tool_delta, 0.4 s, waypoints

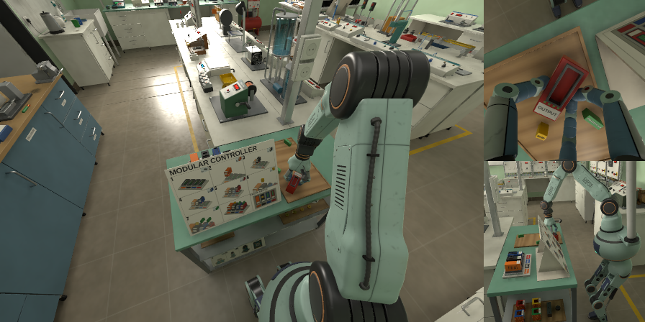R 240 669 437, -3 99 -12, -85 4 53, 27, tips 0 -32 147, 6 16 140, -5 16 139. Base. Camera 728, 0 77 64, 100 0 0

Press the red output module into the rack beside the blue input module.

R473521462499499511485t500541477i479476478m520476479
